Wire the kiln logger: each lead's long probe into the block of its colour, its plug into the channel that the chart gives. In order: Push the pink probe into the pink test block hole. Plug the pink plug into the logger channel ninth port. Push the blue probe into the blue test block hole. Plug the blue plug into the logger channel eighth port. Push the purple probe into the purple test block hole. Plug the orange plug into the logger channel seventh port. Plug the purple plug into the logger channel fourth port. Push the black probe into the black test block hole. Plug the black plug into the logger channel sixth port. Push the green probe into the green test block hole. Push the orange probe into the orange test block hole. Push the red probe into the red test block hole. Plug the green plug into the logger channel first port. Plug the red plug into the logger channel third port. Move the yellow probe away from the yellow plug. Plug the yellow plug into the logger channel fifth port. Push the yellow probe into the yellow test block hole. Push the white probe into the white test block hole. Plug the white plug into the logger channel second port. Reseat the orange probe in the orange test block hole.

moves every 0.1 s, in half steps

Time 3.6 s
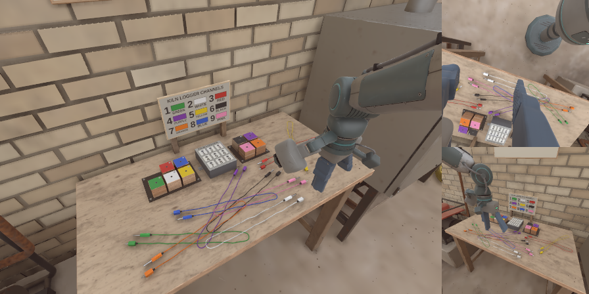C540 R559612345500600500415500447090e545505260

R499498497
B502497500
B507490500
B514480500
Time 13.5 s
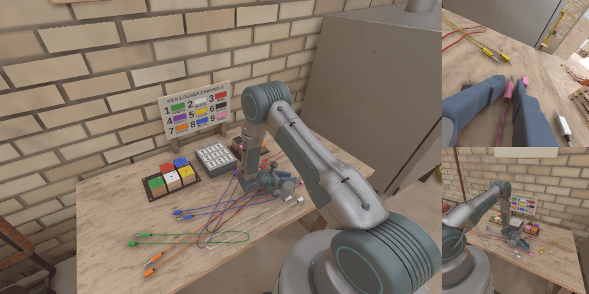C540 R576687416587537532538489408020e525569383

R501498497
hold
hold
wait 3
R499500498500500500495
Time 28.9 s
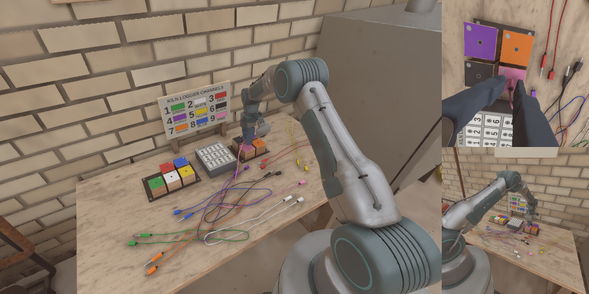C540 R527669462501600497538497407019e546555384

R503450493
R513434484500502496500
R525434476500504489500
R544454462500508474500
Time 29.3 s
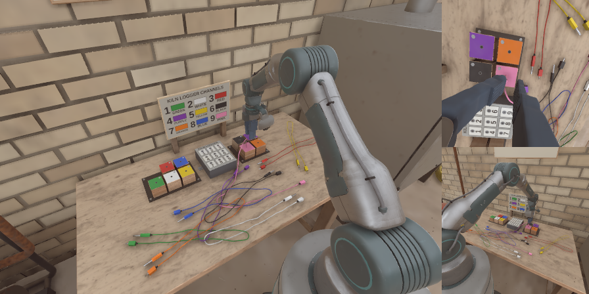C540 R531656459506600497536495407019e547547380

R557482450500512459522
R568502443501514449500
R574508441502514445500
R581512436504510444500
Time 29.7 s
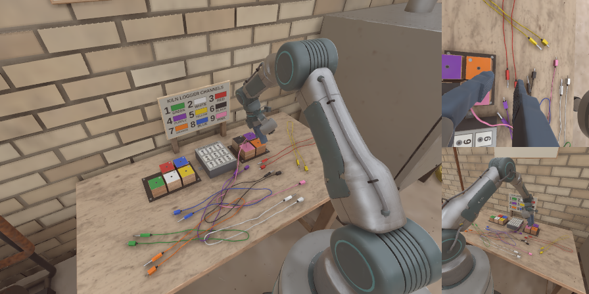C540 R546657448539592496523486404041e543542375

R580514438507506445500
R579516437509502448500
R575518438511498449500
R575520439513494451500
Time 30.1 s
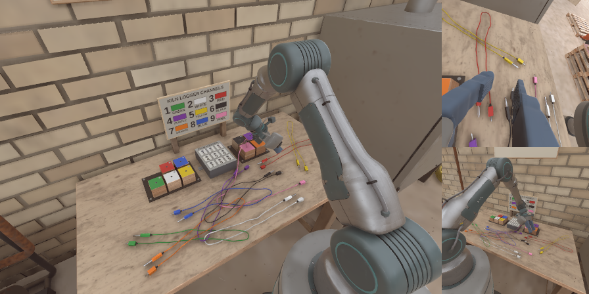C540 R562660436569572501517486403041e539542374

R575522440513488453500
R574526439511484457500
R573528441511482461500
R571530442511480467500
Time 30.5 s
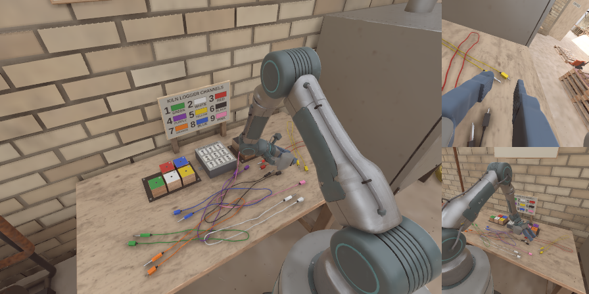C540 R575665425584552513523488403041e536547376

R566532445509478474500
R557534449508478483500
R548534458505482488500
R535532470503488493500
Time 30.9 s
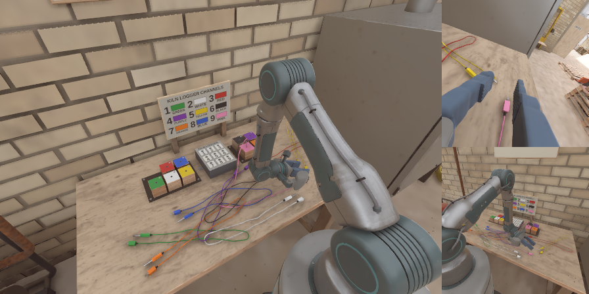C540 R587673415587539529536489407041e536554380

R521526481
R510516488
R504508494
R501502497
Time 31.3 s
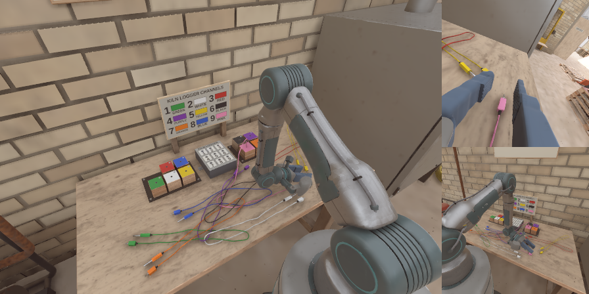C540 R590677413587538531538489408041e537558383

hold
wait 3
R496504495500498500480
R490512494
R488524493
